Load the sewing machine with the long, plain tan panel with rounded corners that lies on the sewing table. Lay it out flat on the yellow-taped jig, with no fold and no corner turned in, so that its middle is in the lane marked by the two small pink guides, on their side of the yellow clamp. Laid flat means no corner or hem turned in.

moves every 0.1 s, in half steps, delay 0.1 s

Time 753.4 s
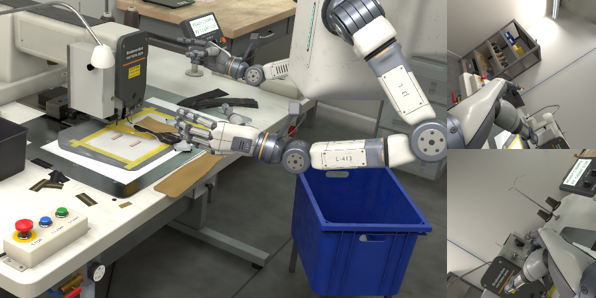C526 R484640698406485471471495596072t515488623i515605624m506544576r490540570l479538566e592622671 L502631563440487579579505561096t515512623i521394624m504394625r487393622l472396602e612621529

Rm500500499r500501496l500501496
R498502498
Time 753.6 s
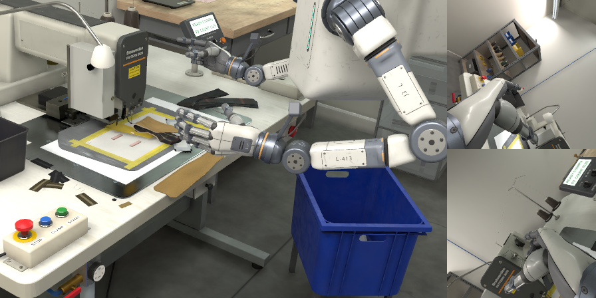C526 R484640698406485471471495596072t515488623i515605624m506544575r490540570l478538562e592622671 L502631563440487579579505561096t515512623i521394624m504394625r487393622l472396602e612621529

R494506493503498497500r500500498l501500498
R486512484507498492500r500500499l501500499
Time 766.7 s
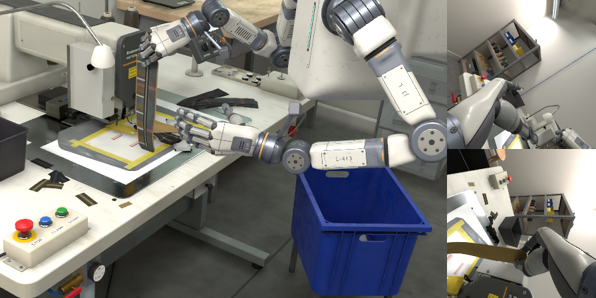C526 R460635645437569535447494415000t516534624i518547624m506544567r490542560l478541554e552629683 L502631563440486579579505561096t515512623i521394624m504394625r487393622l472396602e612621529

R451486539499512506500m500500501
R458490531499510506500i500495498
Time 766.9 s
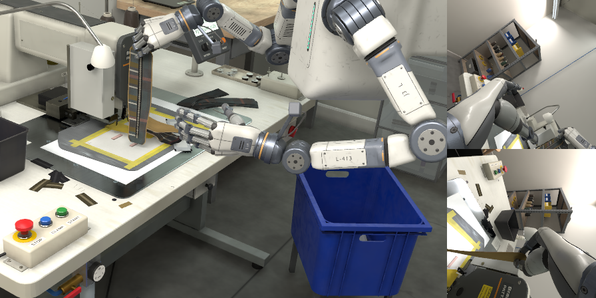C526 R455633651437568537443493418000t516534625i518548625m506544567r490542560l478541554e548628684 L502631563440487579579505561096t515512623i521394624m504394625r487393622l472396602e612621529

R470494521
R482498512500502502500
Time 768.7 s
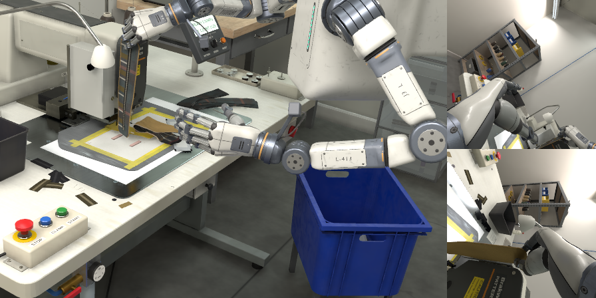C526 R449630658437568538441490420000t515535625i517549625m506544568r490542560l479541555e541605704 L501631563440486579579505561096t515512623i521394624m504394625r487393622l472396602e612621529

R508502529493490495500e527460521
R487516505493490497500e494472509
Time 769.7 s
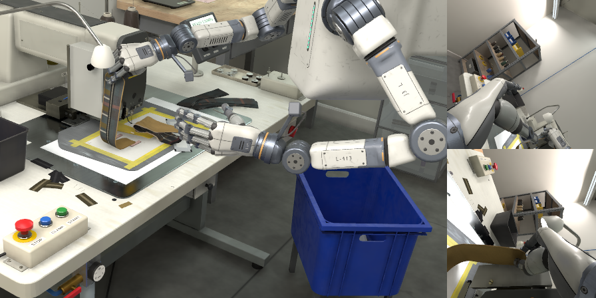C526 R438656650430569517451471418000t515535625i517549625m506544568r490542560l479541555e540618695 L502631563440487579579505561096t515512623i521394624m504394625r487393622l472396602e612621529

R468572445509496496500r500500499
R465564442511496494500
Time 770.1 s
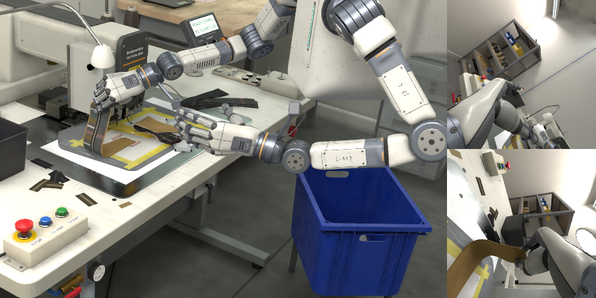C526 R431672639431570519452476416000t515536624i517549625m506544567r490542559l479541554e532626681 L502631563440487579579505561096t515512623i521394624m504394625r487393622l472396602e612621529

R464552438513498493500
R464550438512496491500
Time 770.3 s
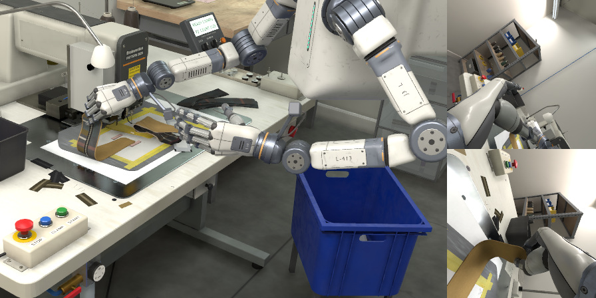C526 R427678632433571522452481414000t515536624i517549625m506544567r490541559l479541554e527629673 L502631563440487579579505561096t515512623i521394624m504394625r487393622l472396602e612621529

R465550442512496491500
R469550449515498493500
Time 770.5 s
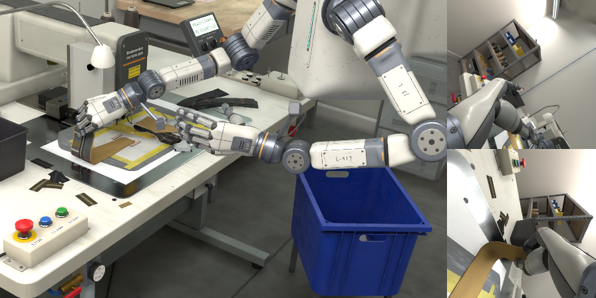C526 R424684625435572525453487413000t515536624i517549625m506544566r490541559l479541554e521629664 L502631563440487579579505561096t515512623i521394624m504394625r487393622l472396602e612621529

R474550456515496493500
R483544467513496493500
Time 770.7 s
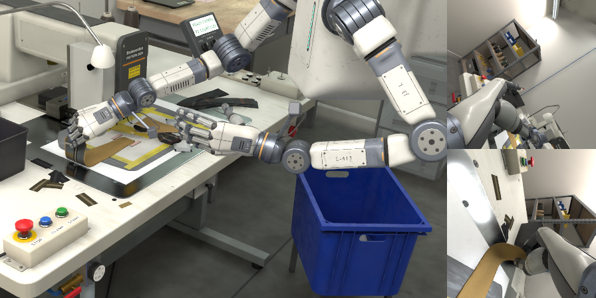C526 R420689620436572528453493412000t515536624i517549625m506544566r490541559l479541554e515628655 L502631563440487579579505561096t515512623i521394624m504394625r487393622l472396602e612621529

R490542471510496492500
R506544468506496491500
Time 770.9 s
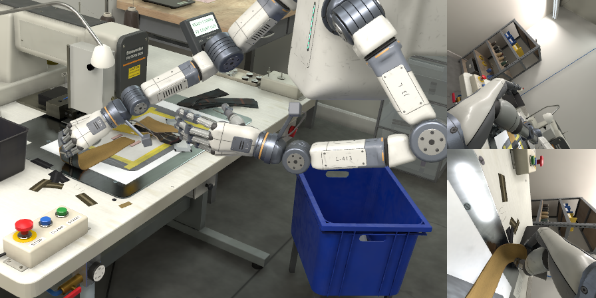C526 R418694616438572530455498411000t515536624i517549625m506544566r490541559l479541554e510625647 L502631563440487579579505561096t515512623i521394624m504394625r487393622l472396602e612621529

R498522490505500497500e467458429
R488500513504502501500t500505499i501493498e483474461
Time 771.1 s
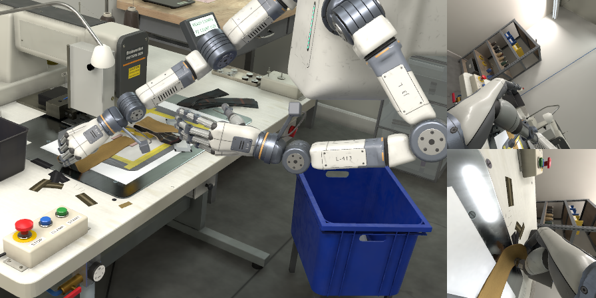C526 R418699612439573531456502410000t515536624i517549625m506544566r490541559l479541554e505620639 L502631563440487579579505561096t515512623i521394624m504394625r487393622l472396602e612621529

Rt500504499i501494498e493490487
Rm500500501r499500501
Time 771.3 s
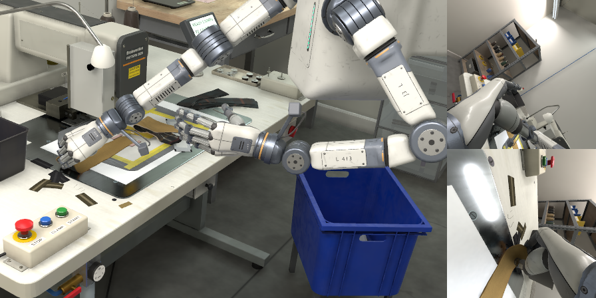C526 R417698613439572533456503410000t515536624i517549625m506544566r490541559l479541554e503617634 L502631563440486579579505561096t515512623i521394624m504394625r487393622l472396602e612621529

Rl500500501
hold
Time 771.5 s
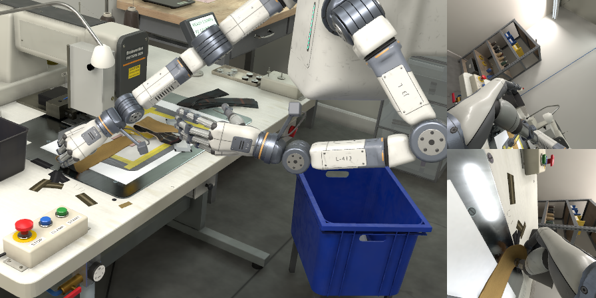C526 R417698613439572533456503410000t515535625i517549625m506544567r490541560l479541554e503616633 L502631563440486579579505561096t515512623i521394624m504394625r487393622l472396602e612621529

Rm500500501
R500500500t500501500i500498500
R498498498t500484503i498519504m500500503r500500502l500500501
R497496497t500462501i498546502m500500505r500501503l500500502e498500502
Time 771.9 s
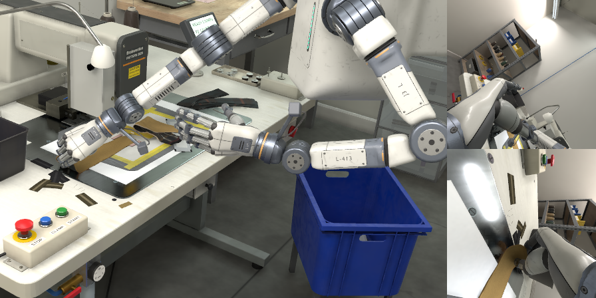C526 R417698613439572533456503410000t515535625i517549625m506544568r490541560l478541555e503616633 L502631563440487579579505561096t515512623i521394624m504394625r487393622l472396602e612621529

R497494495t501455498i499552499m500500506r500501503e501502506
R496494491i500539495m500500502r500500502l500500502e501502504
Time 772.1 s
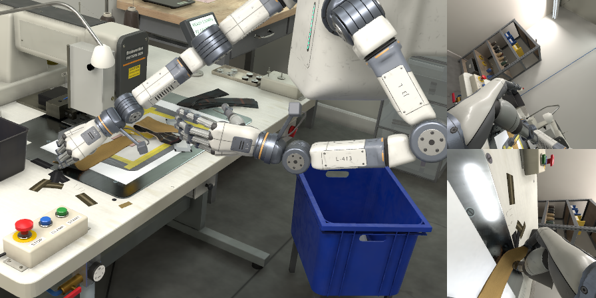C526 R416698613439572533456503410020t515521627i515567629m506544570r490542562l478541556e503616633 L502631563440487579579505561096t515512623i521394624m504394625r487393622l472396602e612621529

R496492489m500500502r500500502e502502502
R497492486e502502500
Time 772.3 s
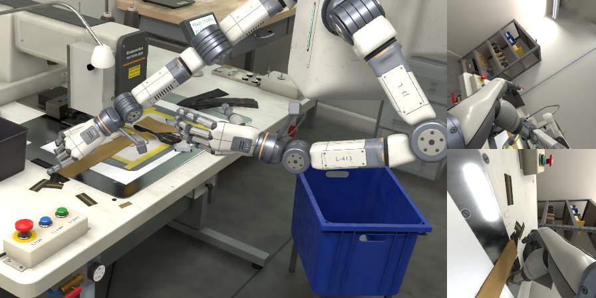C526 R416697612439572533456503410063t515493625i515599626m506544573r490542563l478541557e503617634 L502631563440487579579505561096t515512623i521394624m504394625r487393622l472396602e612621529

R498490488r500499501l501500501e504502499
R503490483r500499501e513516512
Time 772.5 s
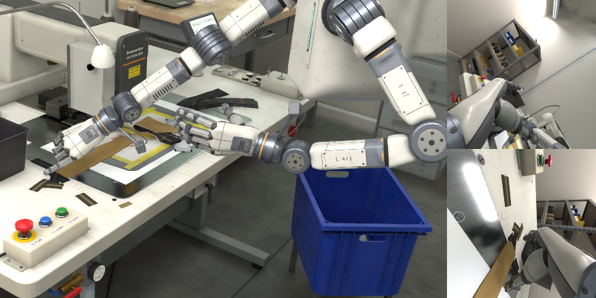C526 R416696611439572533456503411070t515489623i515604624m506544574r490542564l478541558e503617634 L502631563440486579579505561096t515512623i521394624m504394625r487393622l472396602e612621529

R509482486l501499501e529536533
R511474496r500499501e537542541
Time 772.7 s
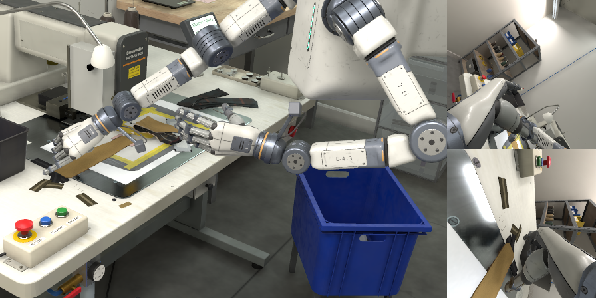C526 R416695609439573533456503410071t515488623i515605624m506544574r490541565l478540558e504618635 L502631563440487579579505561096t515512623i521394624m504394625r487393622l472396602e612621529

R518464498e540540545
R528454488l500499501e542538542
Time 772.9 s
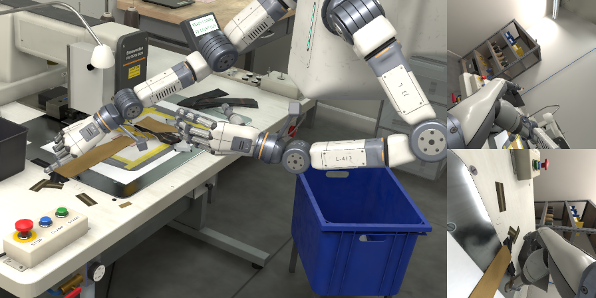C526 R417693608439573533456503410071t516488623i515605624m506544574r490541565l479540559e508623639 L502631563440487579579505561096t515512623i521394624m504394625r487393622l472396602e612621529

R541444483e546534543
R558438484496498501500
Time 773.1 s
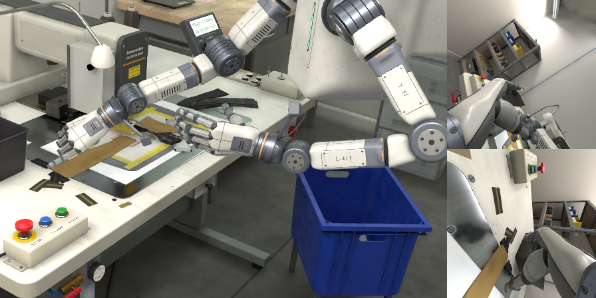C526 R420688607440573533456504410071t516488623i515605624m506544574r490540566l479539559e512627644 L501631563440486579579505561096t515512623i521394624m504394625r487393622l472396602e612621529

R572440485494494501500
R581446489494494501500
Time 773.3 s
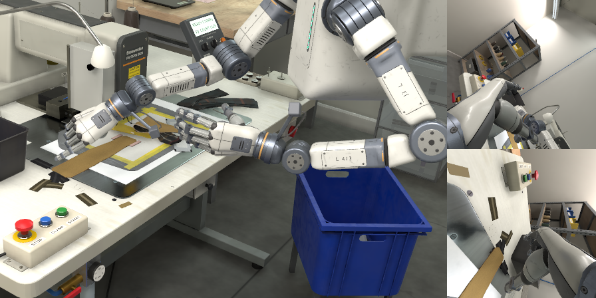C526 R426681606439573532456503410071t516488623i515605624m506544574r490540566l478539560e518631649 L502631563440486579579505561096t515512623i521394624m504394625r487393622l472396602e612621529

R591454493494494501500
R596462498494492501500
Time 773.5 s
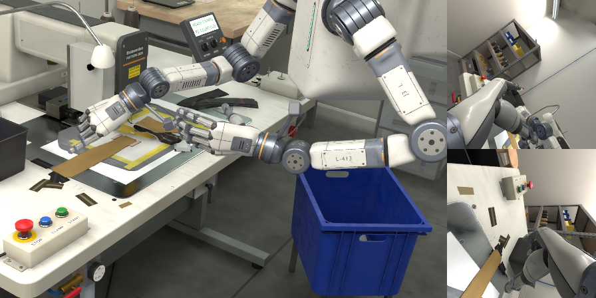C526 R434676605438573529458501409071t516488623i515605624m506544574r490540566l478539560e524633655 L502631563440486579579505561096t515512623i521394624m504394625r487393622l472396602e612621529

R594470500496492501500
R597476504496494501500
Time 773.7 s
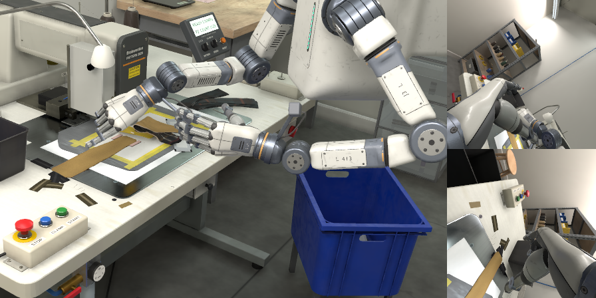C526 R445671605437573526461499408071t516488623i515605624m506544574r490540566l478539560e532635660 L502631563440486579579505561096t515512623i521394624m504394625r487393622l472396602e612621529

R597482504494494499500
R595486506494494499500
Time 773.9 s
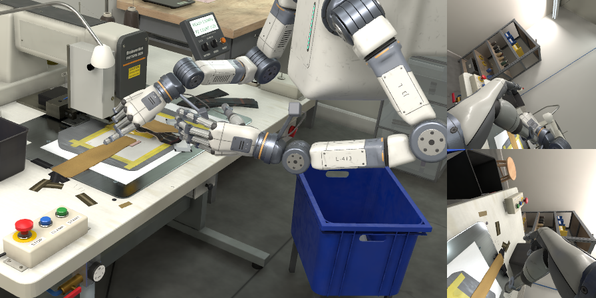C526 R455669605436573524463497407071t516488623i515605624m506544574r490540566l478539560e539636664 L502631563440486579579505561096t515512623i521394624m504394625r487393622l472396602e612621529

R587490506496496501500
R573492505496496501500
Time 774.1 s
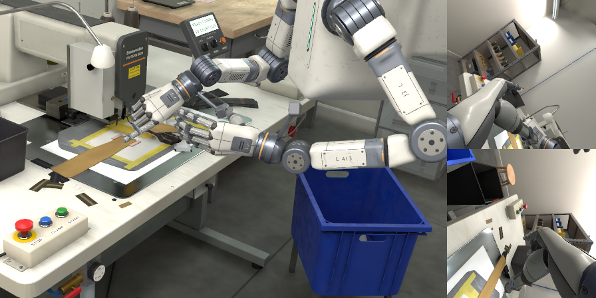C526 R466667606436574520465495407071t516488623i515605624m506544574r490540566l478539560e547636669 L502631563440486579579505561096t515512623i521394624m504394625r487393622l472396602e612621529

R556494504
R535498503
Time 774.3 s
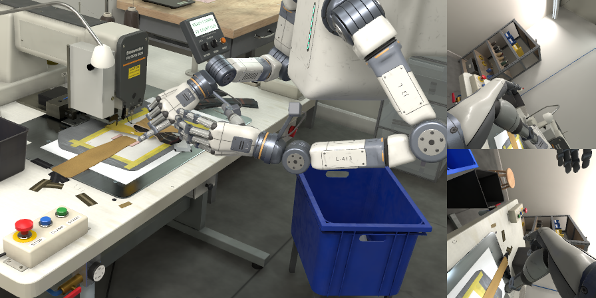C526 R474666606435574518466494406071t516488623i515605624m506544574r490540566l478539560e554635672 L502631563440486579579505561096t515512623i521394624m504394625r487393622l472396602e612621529

R519500502500498500500
hold
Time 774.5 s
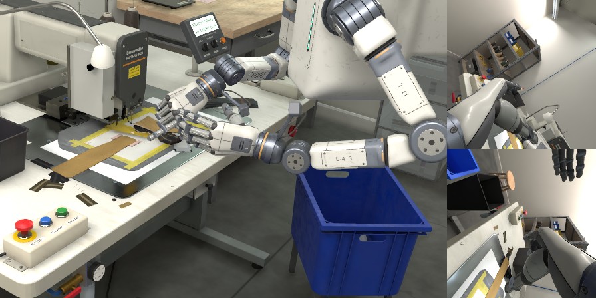C526 R478665607435574518466493406071t516488623i515605624m506544574r490540566l478539560e558635673 L502631563440486579579505561096t515512623i521394624m504394625r487393622l472396602e612621529

R502500500
hold
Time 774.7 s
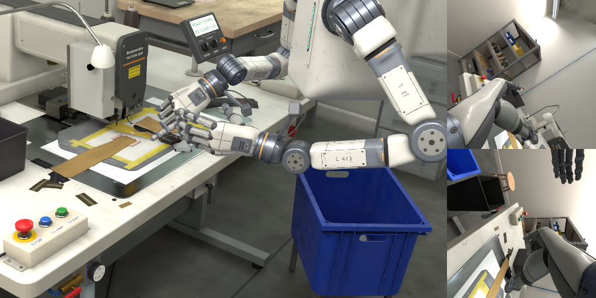C526 R479665607435574517467493406071t516488623i515605624m506544574r490540566l478539560e558634674 L502631563440487579579505561096t515512623i521394624m504394625r487393622l472396602e612621529

hold
hold
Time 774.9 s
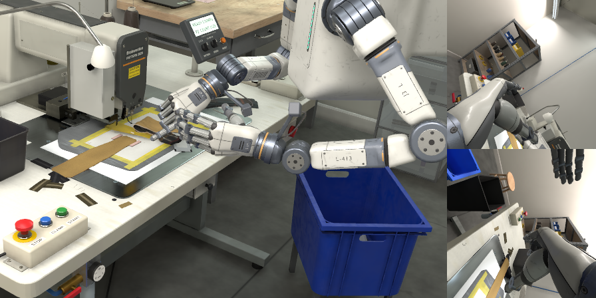C526 R479665607435574517467493406071t516488623i515605624m506544574r490540566l478539560e558634674 L502631563440487579579505561096t515512623i521394624m504394625r487393622l472396602e612621529

hold
hold
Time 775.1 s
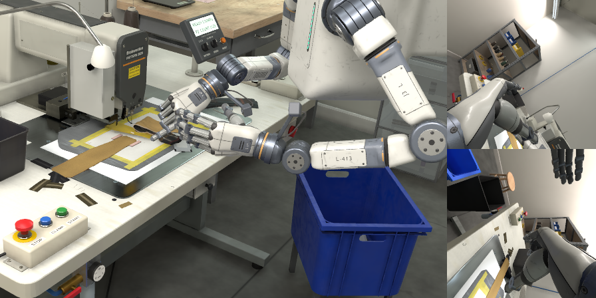C526 R479665607435574517467493406071t516488623i515605624m506544574r490540566l478539560e558634674 L502631563440487579579505561096t515512623i521394624m504394625r487393622l472396602e612621529

hold
hold
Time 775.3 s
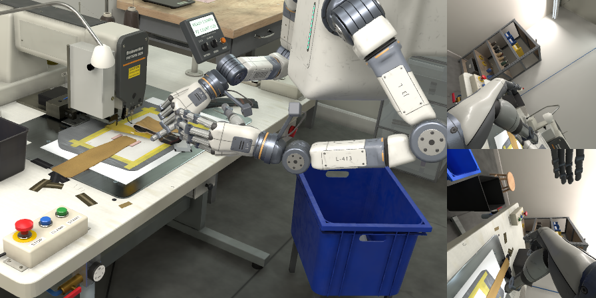C526 R479665607435574517467493406071t516488623i515605624m506544574r490540566l478539560e558634674 L502631563440487579579505561096t515512623i521394624m504394625r487393622l472396602e612621529

hold
hold
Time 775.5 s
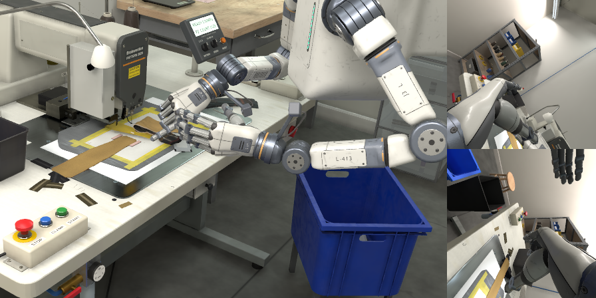C526 R479665607435574517467493406071t516488623i515605624m506544574r490540566l478539560e558634674 L502631563440487579579505561096t515512623i521394624m504394625r487393622l472396602e612621529

done
